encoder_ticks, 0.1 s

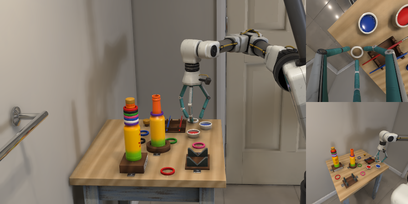R joints 122 75 -95 139 99 -93 39, 486 -291 21, 0 0 -100, 91 42 0, 52, tips 0 -33 199, 28 16 199, -28 16 199. Torso joints 138. Camera 337 1419 636, 17 -94 -30, -98 -17 -5
3433,2896,969,3629,3172,988,2497,52,0,-33,199,28,16,199,-28,16,199,138

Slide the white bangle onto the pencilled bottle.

3420,2897,963,3632,3154,999,2498,56,0,-34,200,30,18,199,-29,17,199,138
